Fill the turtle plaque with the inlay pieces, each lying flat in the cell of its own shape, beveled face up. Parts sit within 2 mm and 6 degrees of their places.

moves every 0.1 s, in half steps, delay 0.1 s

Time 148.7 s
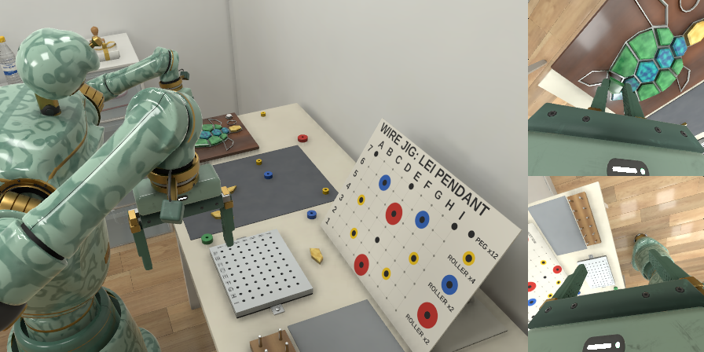C534 R465627391500600501406500466110e412606355 L426693608511599493582486445025e352664613

L502514501
L500512500
L498510499
L500506500
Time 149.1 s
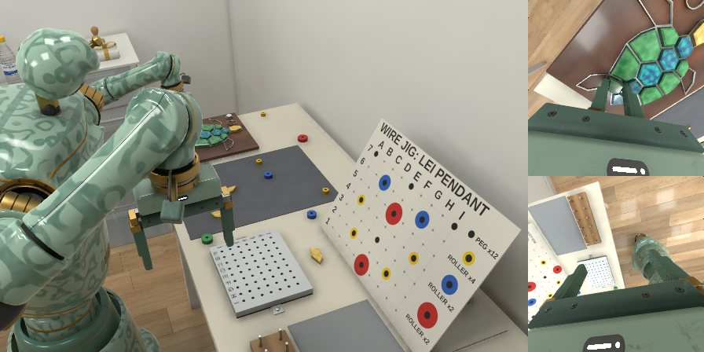C534 R465627391500600501406500466110e412606355 L426696608511599492582487444025e352666612

L500502500
hold
hold
L500500500500500500510
L500500500500500500506
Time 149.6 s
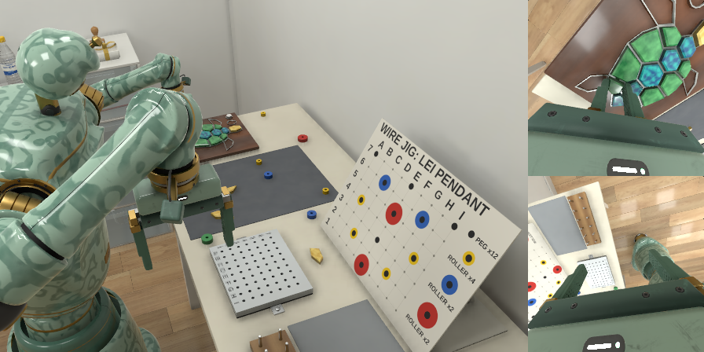C534 R465627391500600501406500466110e412606355 L426697608511599493582487444025e352666612

hold
hold
L497494501
L498488499
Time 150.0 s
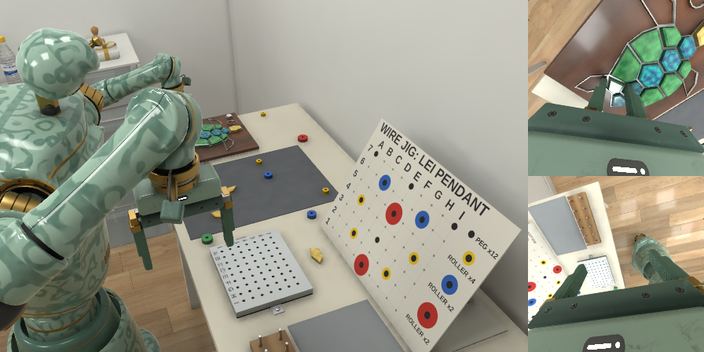C534 R465627391500600501406500466110e412606355 L426697608511599493582487444031e352666612

L500480496
L502472492500502500500
L508470477500504500513
L520472456501508503500
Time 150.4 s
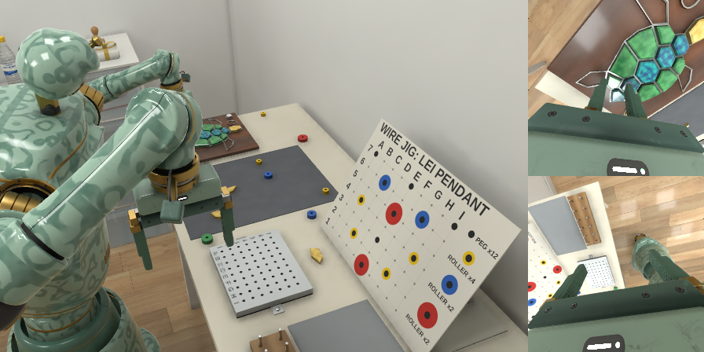C534 R465627391500600501406500466110e412606355 L426693607511599493581487444031e352663613

L531482433502514504500
L542492414502520504500
L548496399501522503500
L549498394501522503500
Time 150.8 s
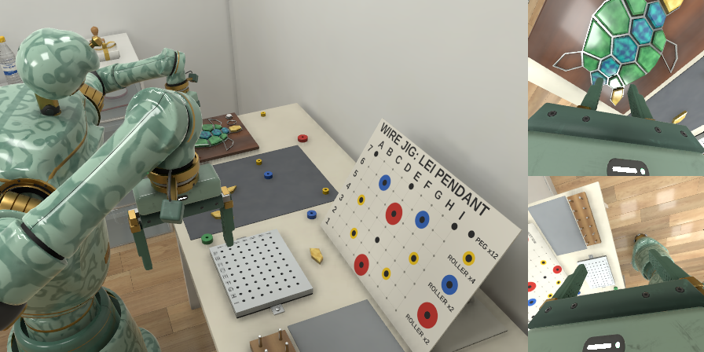C534 R464627391500600501406500466110e412606355 L434689593508599494576490435044e363652619

L549500394502522504500
L549500394502522504500
L550500392501524503500
L552500392502524501500
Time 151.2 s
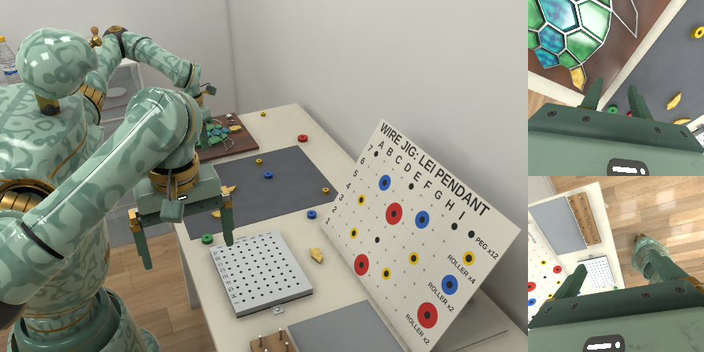C534 R465627391500600501406500466110e412606355 L445689571503600496565495424044e389620619

L552500392502522501500e628438421
L552504392502522501500e616464417
L549508401500520500500e599486418
L543512416500518500500e580508433
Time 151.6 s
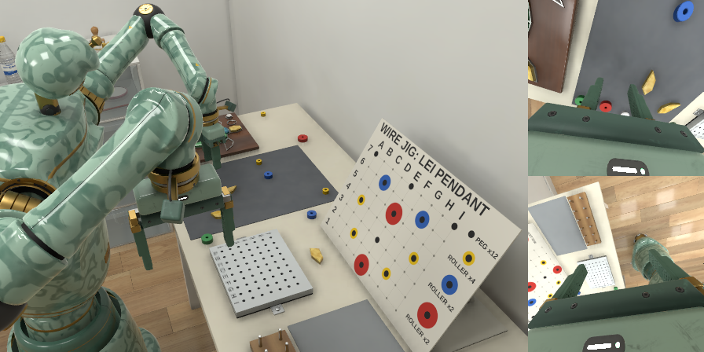C534 R465627390500600501406500466110e412606355 L457689547501600499551499414044e418604602

L532514435500514500500e560522451
L521516459500510500500e539520467
L513514477e521512484
L505510491e508512498
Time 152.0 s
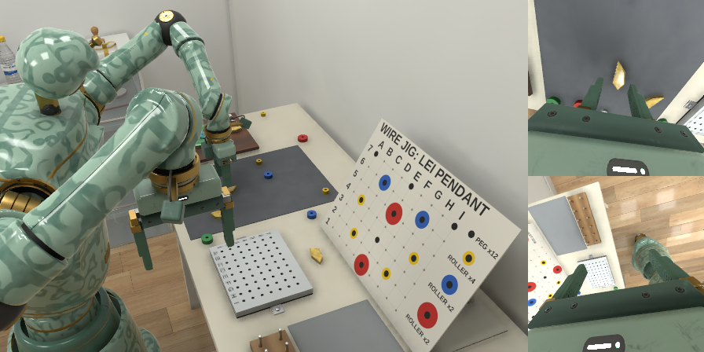C534 R465627390500600501406500466110e412606355 L464693533499600501541501409044e432606589

Le502506501
hold
L500500500
hold
hold
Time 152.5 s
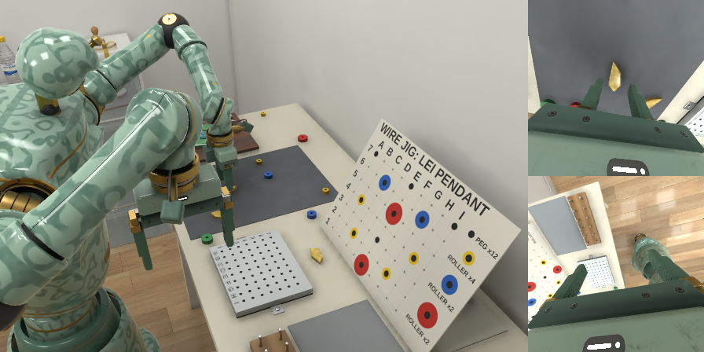C534 R465627390500600501406500466110e412606355 L465694531500600500541500409044e433607589

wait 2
L500504500500502500491
L500512500
L500518500
L500518500
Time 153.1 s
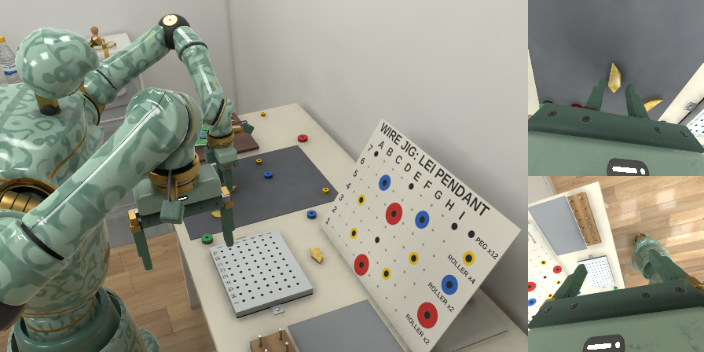C534 R465627390500600501406500466110e412606355 L465695531500600500540500408035e434608589

L500518500
L500516500
L499510502
L499506502
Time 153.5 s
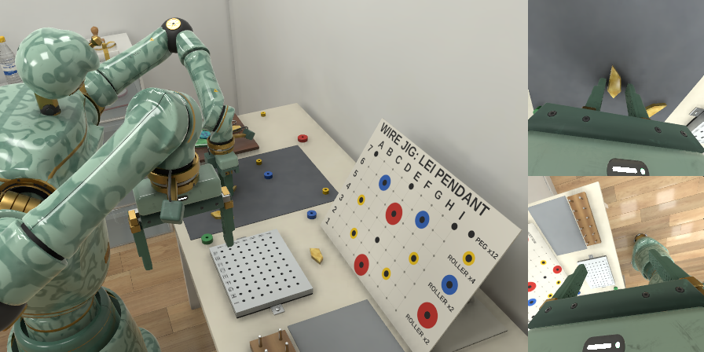C534 R465627390500600501406500466110e412606355 L465700531500600500540500408035e435611588

hold
L498500499500500500479
hold
hold
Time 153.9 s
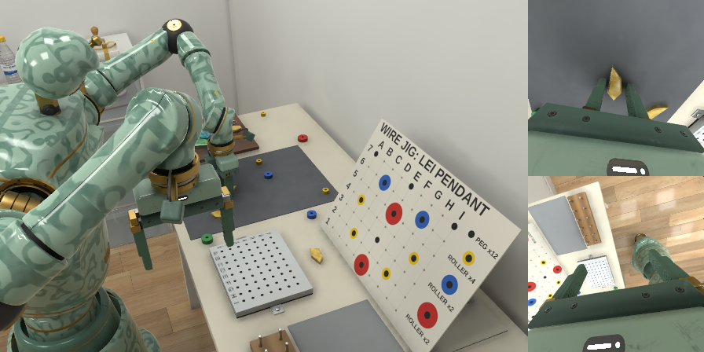C534 R465627390500600501406500466110e412606355 L465701532500600500540500408035e436611588

hold
L500498500
L500488500
L499474502
L498462508500498500500
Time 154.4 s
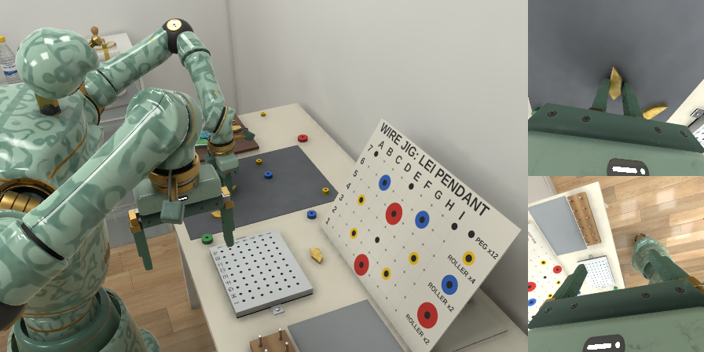C534 R465627390500600501406500466110e412606355 L465700531500600500540500408023e435610588

L496454516500492500500
L492458535500482500500
L490468559500472500500
L488482583500460500500e440498558
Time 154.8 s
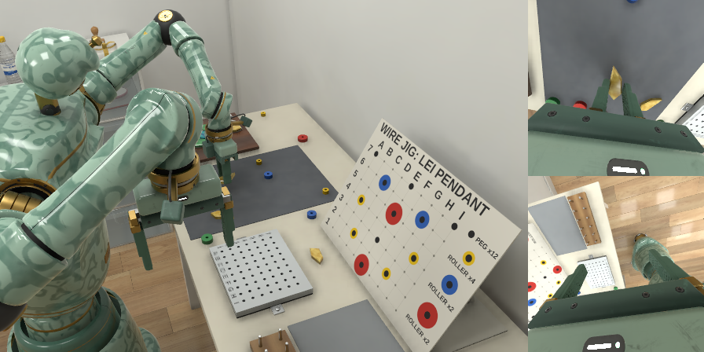C534 R465627390500600501406500466110e412606355 L464691536500600500546500411023e430605592

L484492601500450500500e426512569
L482498612502446501500e420518567
L480500615502444501500e418524559
L480500615502442501500
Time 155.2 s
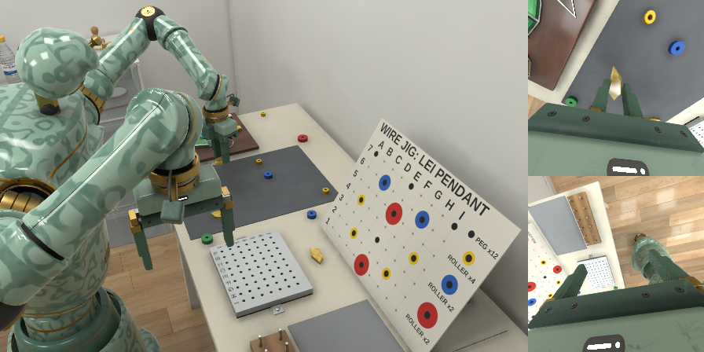C534 R465627391500600501406500466110e412606355 L461689557501600499574499433023e414607606

L482500616502442501500
L482500616502444501500
L481500618502444501500
L483498619502442501500e430554527
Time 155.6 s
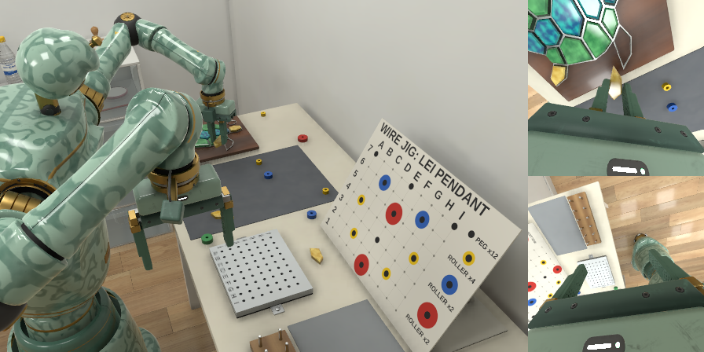C534 R465627390500600501406500466110e412606355 L456689582501600499595499470023e395614617

L483498619502442501500e441560519
L483502619502444501500e451560514
L483504615502444501500e461556508
L484506601503450502500e475544504
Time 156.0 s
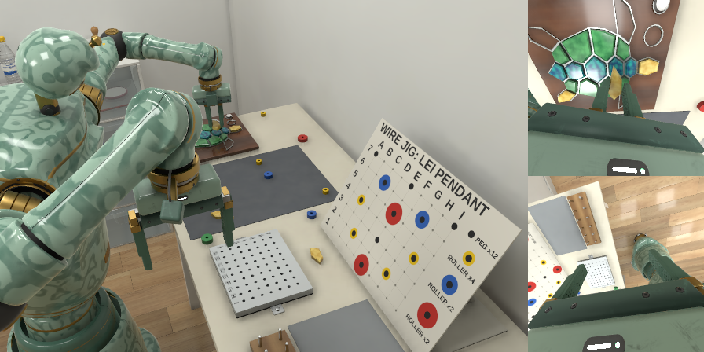C534 R465627391500600501406500466110e412606355 L452689608501600499599499512023e381628622

L487508584503460502500
L491510560502472501500
L494508538502482501500
L496506519
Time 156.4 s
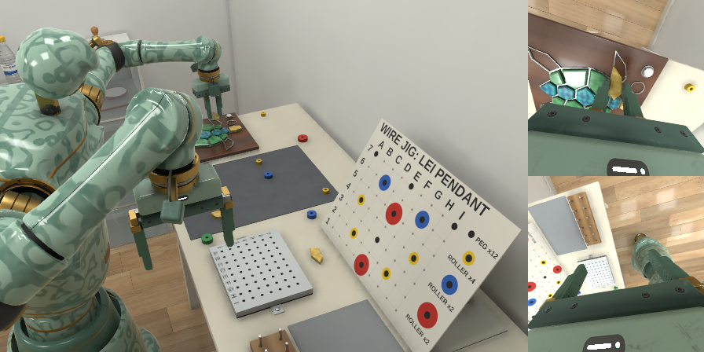C534 R465627391500600501406500466110e412606355 L449691624500600499592500540023e377635622

hold
L500502500
L500500500
hold
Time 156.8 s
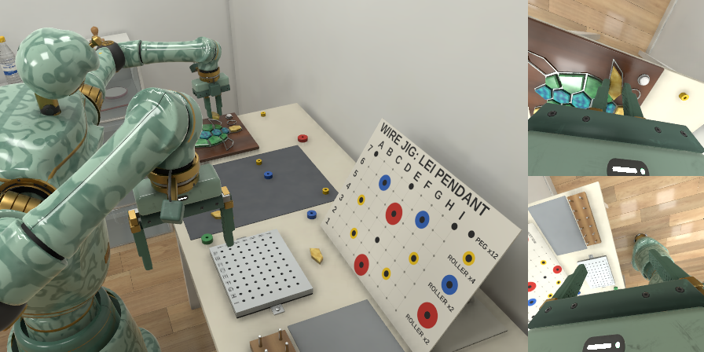C534 R465627391500600501406500466110e412606355 L449692628500600500589500545023e377635622

hold
hold
L500504500
L502510501501498498500
L502514501
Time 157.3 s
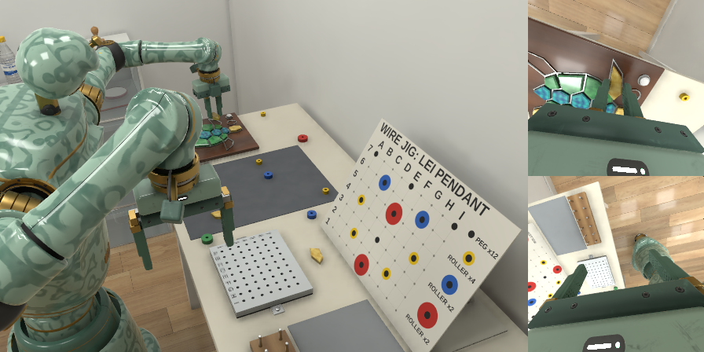C534 R465627391500600501406500466110e412606355 L449693628500600500589500545023e377635622

L499514502
L500514500
L498512499
L500508500
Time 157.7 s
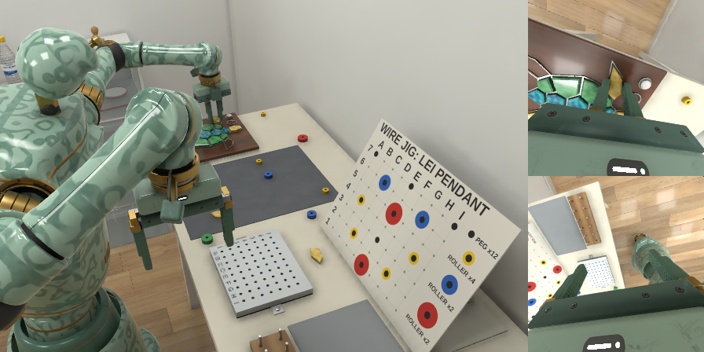C534 R465627391500600501406500466110e412606355 L449696628500600500589500546023e377635622

L500506500
hold
hold
L498500499500500500510
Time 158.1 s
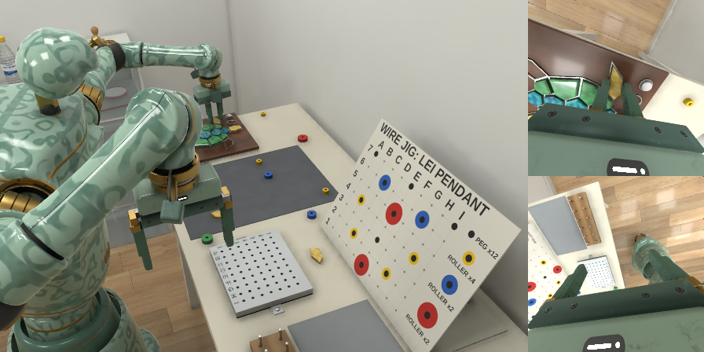C534 R465627390500600501406500466110e412606355 L449697628500600500589500546023e377635622

L498500499500500500506
L500498500
L500490500
L498482499
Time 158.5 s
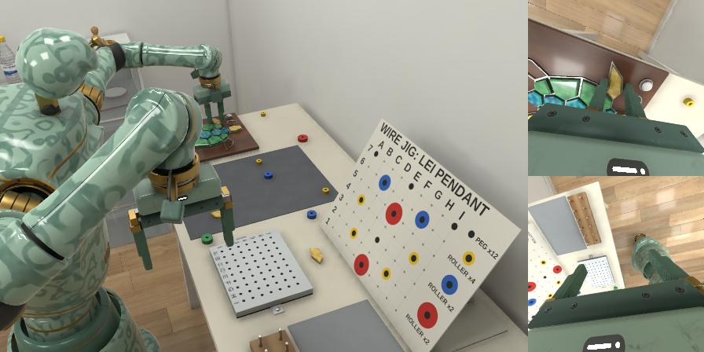C534 R465627391500600501406500466110e412606355 L449697628500600500589500546029e377635622

L497472494
L497466485500500500517
L495470460
L490476437
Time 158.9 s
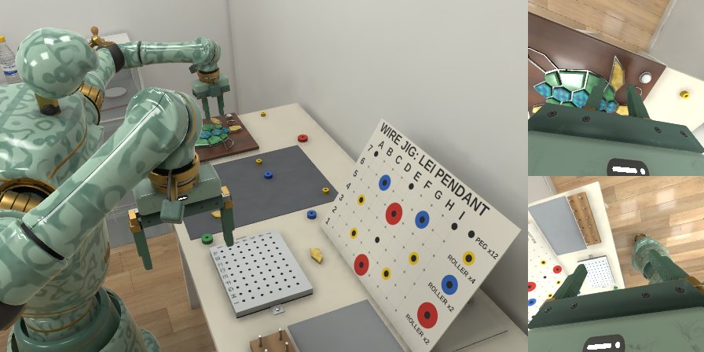C534 R465627391500600501406500466110e412606355 L449692626501600500589499545037e376636622

L487486410
L485496388
L482500377
L483500373497500501500
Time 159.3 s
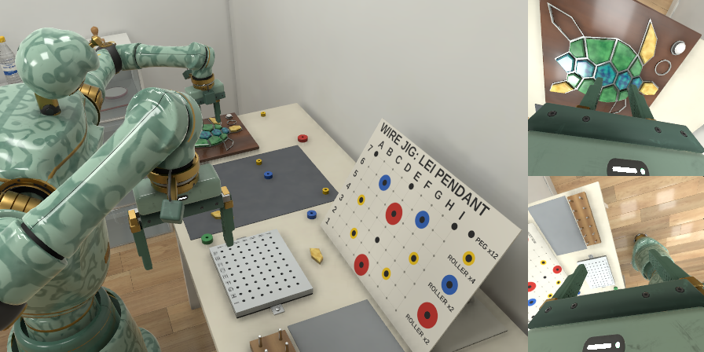C534 R465627391500600501406500466110e412606355 L447689604501600501589499545046e376637622

L481500372
L481500372496500502500e559416485
L481500372
L481500372
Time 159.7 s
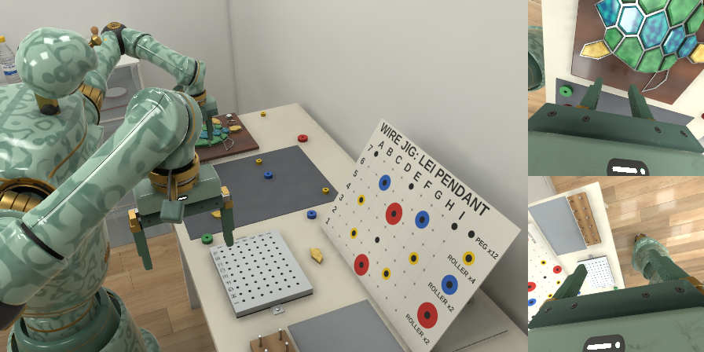C534 R465627391500600501406500466110e412606355 L444689577500600502589499546046e385621620

L483500373
L483500373e604432430
L483504373e607444416
L482508377496500502500e607470413
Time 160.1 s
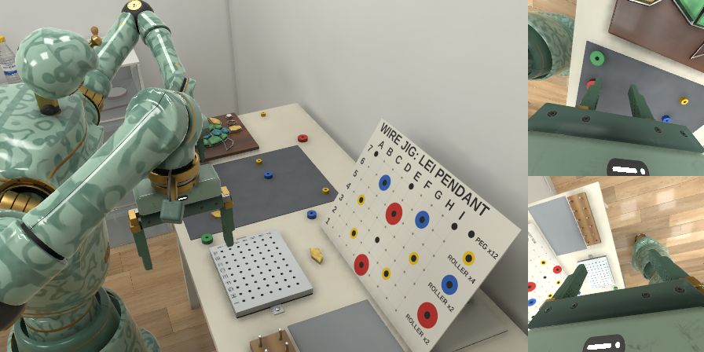C534 R465627390500600501406500466110e412606355 L440689549501600502589498546046e407602608

L483512392e595506430
L489516411e580532444
L493516436e558540466
L495516460e538538482
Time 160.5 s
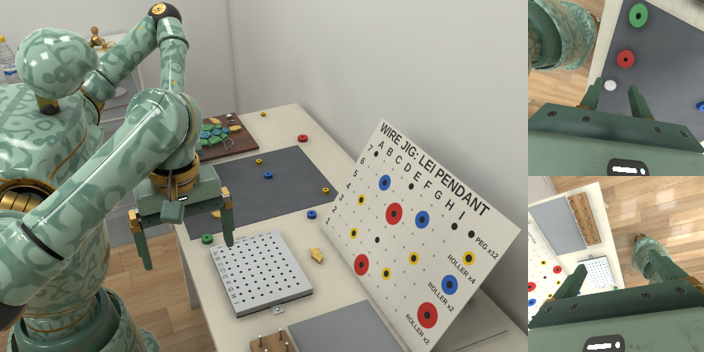C534 R465627390500600501406500466110e412606355 L438692527500600502589499546046e428601591

L497512480e520532497
L499508493e509528508
Le502516508
hold
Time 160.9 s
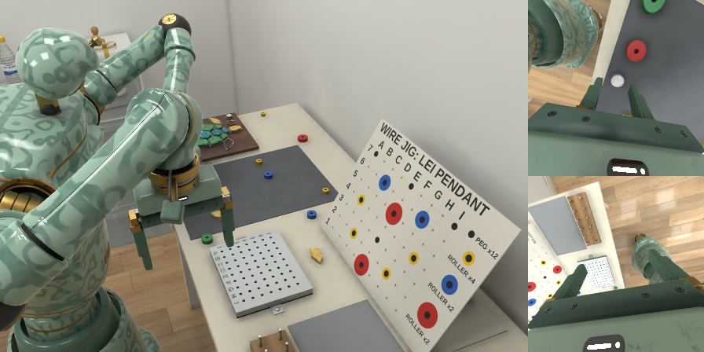C534 R465627390500600501406500466110e412606355 L438694524500600501589500546046e434608589

hold
hold
hold
L500506500498500499491
L503512499
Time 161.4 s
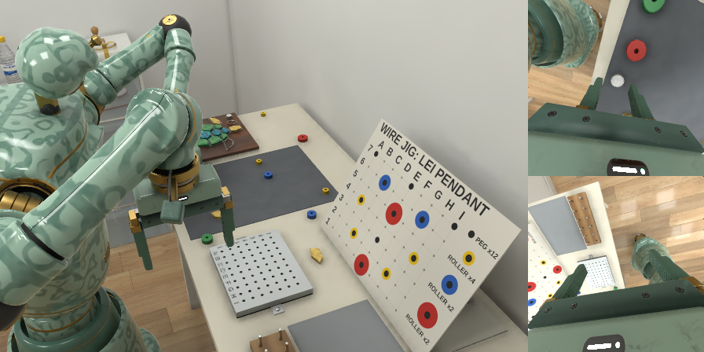C534 R465627390500600501406500466110e412606355 L438694523500600500589500546046e434608589

L504518500
L504520500
L501518498
L500514500
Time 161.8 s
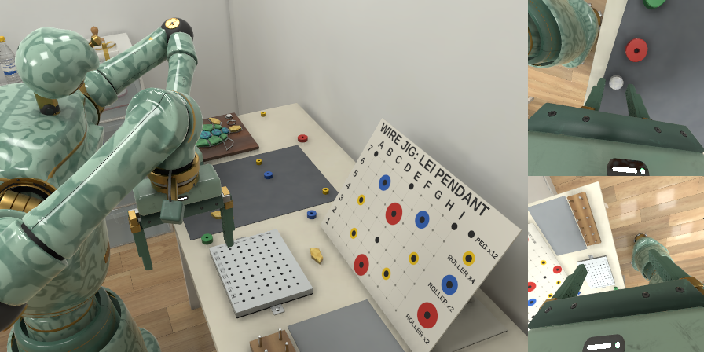C534 R465627390500600501406500466110e412606355 L439698524500600500589500546037e435611589

L500510500
L500506500
hold
L498500499500500500479
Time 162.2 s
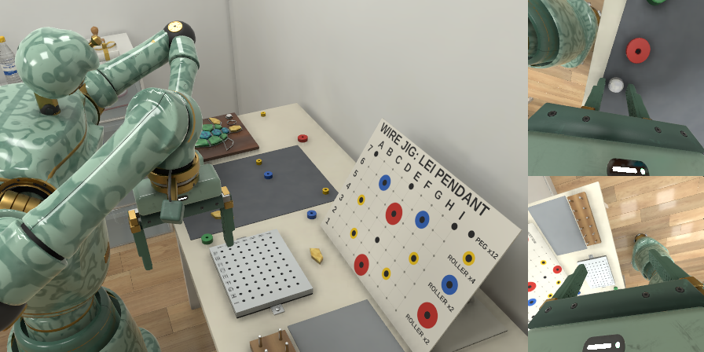C534 R465627390500600501406500466110e412606355 L439701523500600500589500546037e436613588

hold
hold
hold
L499496502
L499488502
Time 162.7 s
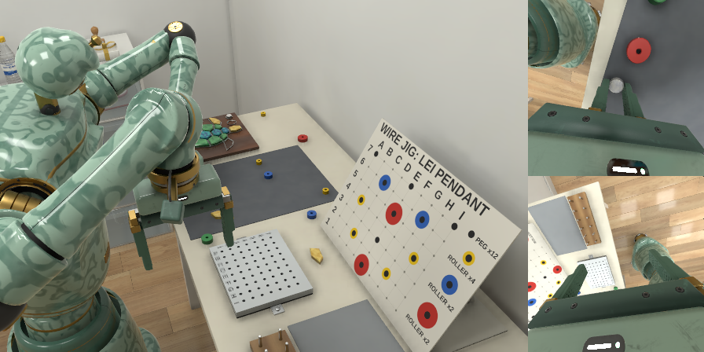C534 R465627390500600501406500466110e412606355 L439701523500600500589500546025e436613588

L499476502
L501464507
L503456515e472478521
L509458537e456484542
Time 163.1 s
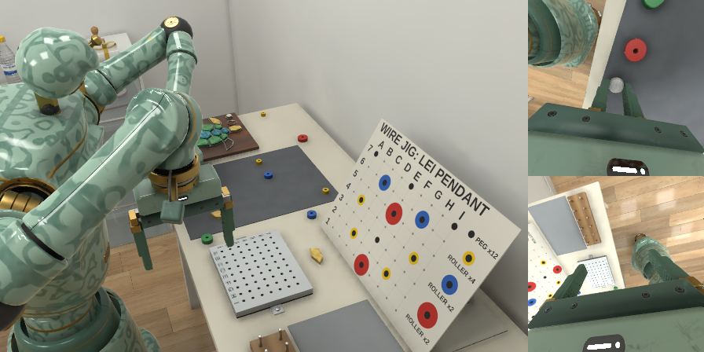C534 R465627390500600501406500466110e412606355 L439697524500600500589500546025e434609589

L514468561e440498560
L519482589e423518576
L526494609503500499500e411538583
L529498620
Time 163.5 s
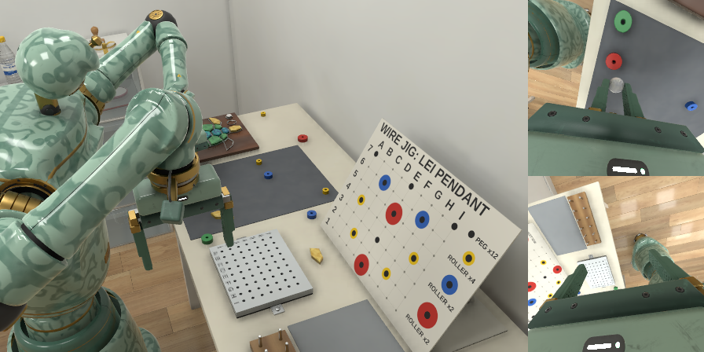C534 R465627390500600501406500466110e412606355 L442689537500600499589500546025e420609602

L531500623
L531500623
L530500625e421548538
L531500628504500498500e431548528
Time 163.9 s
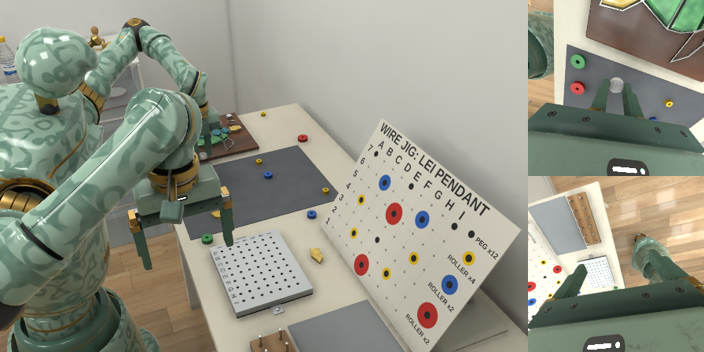C534 R464627390500600501406500466110e412606355 L447689560500600499589501546025e400619616

L531500628e447536516
L530500625e465526510
L529502627
L531502628
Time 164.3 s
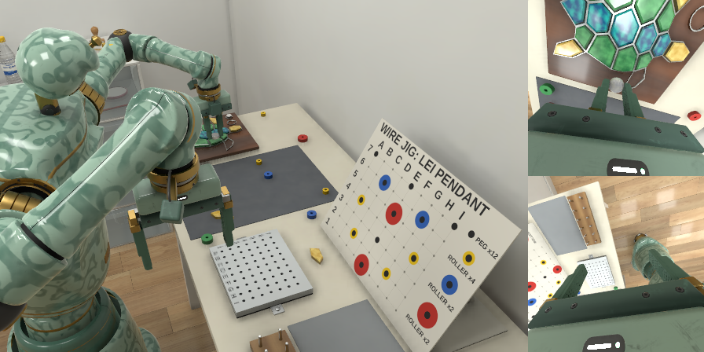C534 R464627391500600501406500466110e412606355 L454689591500600499589500545025e388627621

L528504624
L525508611
L520510590
L515510563
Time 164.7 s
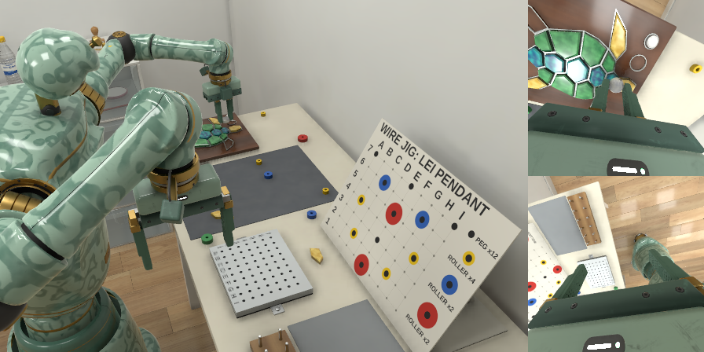C534 R465627391500600501406500466110e412606355 L460690617500600498589501545025e387628621

L510508540
L504508518
hold
L500502500
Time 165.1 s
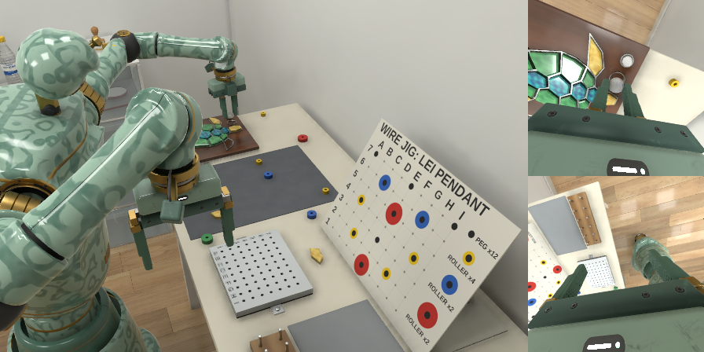C534 R465627391500600501406500466110e412606355 L462692626500600499589500546025e390628620

L500500500
hold
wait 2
L500504500
L502510501
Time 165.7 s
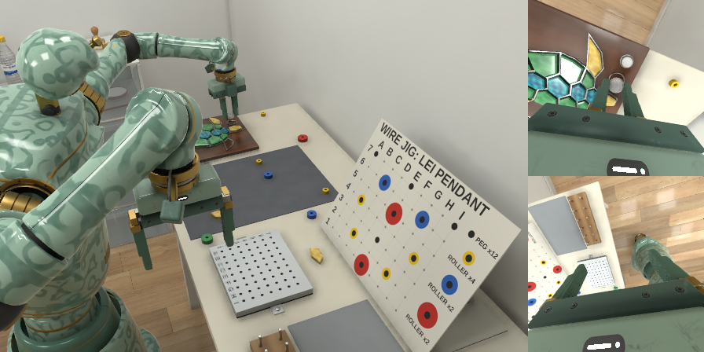C534 R465627391500600501406500466110e412606355 L462692626500600500589500546025e390628620

L502512501
L500514500
L500514500
L500512500
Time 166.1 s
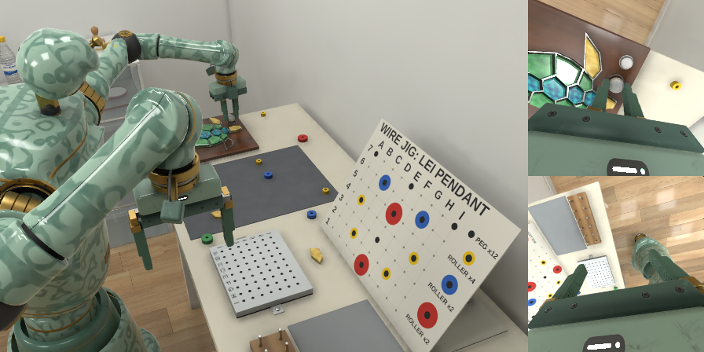C534 R465627391500600501406500466110e412606355 L462695627500600500589500546025e391628620

L500508500
L498506499
hold
hold
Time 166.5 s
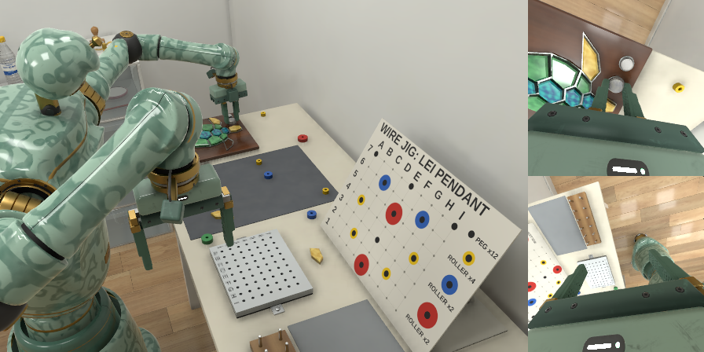C534 R465627391500600501406500466110e412606355 L462697627500600500589500546025e391628620

hold
L499500502500500500510
L499500502500500500506
hold
L500500500
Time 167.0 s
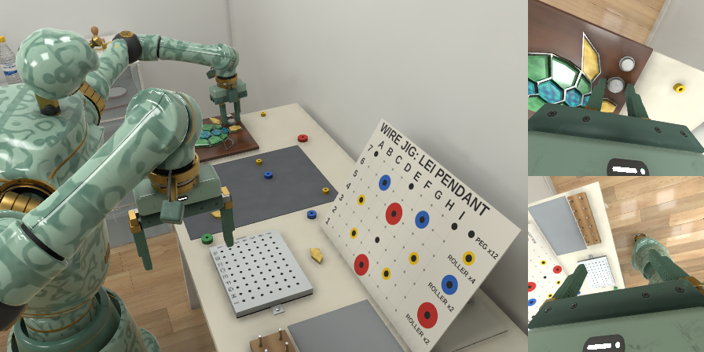C534 R465627390500600501406500466110e412606355 L462697627500600500589500546035e391628620

L501492498
L498476499
L498458496
L496444491500496500500e491494504
